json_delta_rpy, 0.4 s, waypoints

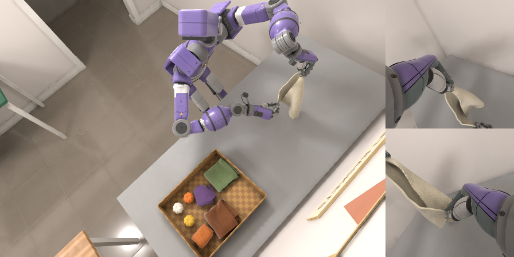R 537 -41 176, 19 89 -41, 98 -20 2, 0, tips 14 39 125, 20 53 126, 3 53 126, -13 47 122. L 600 42 386, 13 -10 -99, -61 -79 0, 0, tips 10 -37 125, 17 -52 126, 3 -52 126, -13 -47 122. Base. Camera 758 -675 1311, -40 22 -89, 77 61 -19

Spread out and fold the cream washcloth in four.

{"right": {"position": {"x": 20.1, "y": -32.7, "z": 32.6}, "rotation": {"roll": -14.2, "pitch": 2.8, "yaw": 3.6}, "thumb": {"thumb_x": 3.2, "thumb_y": 24.4, "thumb_z": -10.9}, "index": {"index_x": -0.9, "index_y": -15.5, "index_z": -6.3}, "middle": {"middle_x": 1.0, "middle_y": -7.2, "middle_z": -3.3}, "ring": {"ring_x": 0.0, "ring_y": 0.5, "ring_z": 0.0}}, "left": {"position": {"x": 2.6, "y": 17.1, "z": -8.7}, "rotation": {"roll": 5.6, "pitch": 7.4, "yaw": 2.7}, "thumb": {"thumb_x": 6.8, "thumb_y": -26.5, "thumb_z": -10.4}, "index": {"index_x": 2.1, "index_y": 14.9, "index_z": -5.8}, "middle": {"middle_x": 1.1, "middle_y": 8.7, "middle_z": -4.3}, "ring": {"ring_x": 0.1, "ring_y": 0.3, "ring_z": -0.1}}, "base": {"forward": 0.0, "left": 0.1, "turn_left": 0.0}}
